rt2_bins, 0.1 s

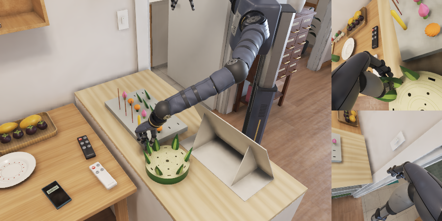R 402 -181 455, 0 0 -100, 100 0 0, 96, tips 15 -12 123, 21 106 124, 4 106 125, -13 107 122, -28 104 102. L 527 594 104, -7 18 -98, -85 51 15, 6, tips 16 -36 124, 24 -57 125, 6 -57 125, -10 -41 61, -22 -40 55. Base. Camera 412 1485 959, 4 -80 -60, -100 -6 2

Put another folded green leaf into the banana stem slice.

0 128 128 128 128 128 128 0 128 128 128 128 128 128 128 128 128 128 128 128 128 128 128 128 128 128 128 128 128 249 128 128 128 128 128 128 128 128 128 128 128 128 128 128 128 128 128 128
